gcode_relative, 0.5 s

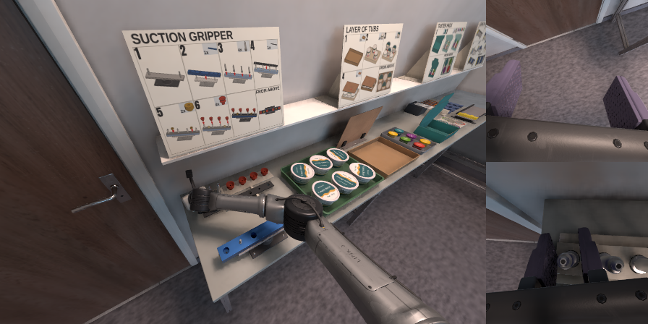R 720 -3 51, 71 20 -68, 28 -96 0, 27. L 294 457 370, 62 -4 -79, -34 -91 -22, 94. Base. Head -24 42. Camera 237 -34 638, 68 -30 -67, -41 -91 0

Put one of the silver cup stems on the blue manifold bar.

T1 G91 G1 X1.1 Y0.2 Z-0.4 A0.0 B0.0 C0.0 S0.0
